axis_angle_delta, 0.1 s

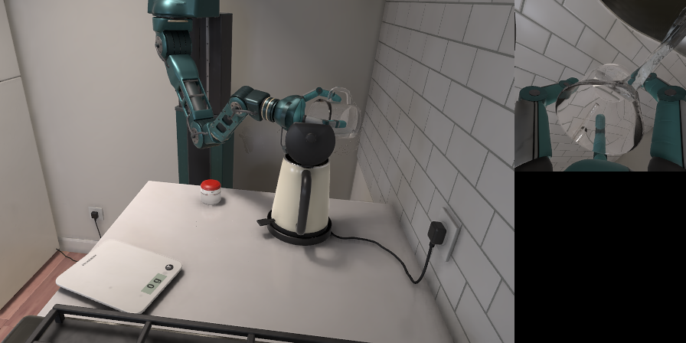R 252 622 301, -52 85 -11, -85 -53 -5, 86, tips 0 -44 152, 51 29 152, -45 26 152. Camera 1163 797 575, -83 -35 -43, -41 91 5

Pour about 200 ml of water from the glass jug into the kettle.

position: -0.1 0.0 0.2; rotation: 0.81 0.42 0.41 0.1; gripper: 7.1; thumb: 0.0 1.7 -0.4; index: -4.3 -2.5 -1.2; middle: 3.9 -2.2 -1.3
